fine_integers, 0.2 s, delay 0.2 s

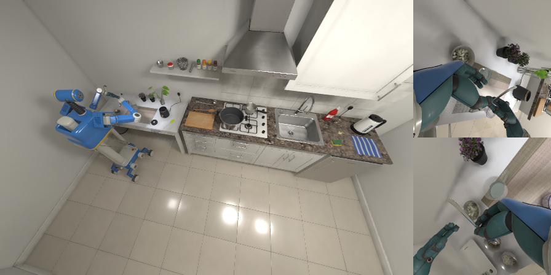R 549 79 200, 14 96 -25, 43 -28 -86, 0, tips 15 39 124, 24 53 125, 6 53 125. L 587 159 223, -8 -100 -6, -44 -2 90, 31, tips 15 -24 124, 24 -70 126, 6 -70 125. Base. Camera -448 -1580 1569, 50 19 -85, 33 -94 -2
54920,7906,20001,-18171,-3074,-4458,0,1513,3907,12449,2366,5299,12549,577,5253,12548,58728,15935,22316,15774,-4289,2902,3111,1513,-2359,12405,2393,-6964,12564,633,-6974,12493,0,0,0

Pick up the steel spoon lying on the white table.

54923,7907,20002,-18176,-3070,-4455,0,1562,4496,12278,2304,5069,12466,618,4925,12396,58412,11385,21904,15894,-4783,2833,1986,1539,-2972,12481,2373,-6256,12549,632,-6461,12577,0,2,-1
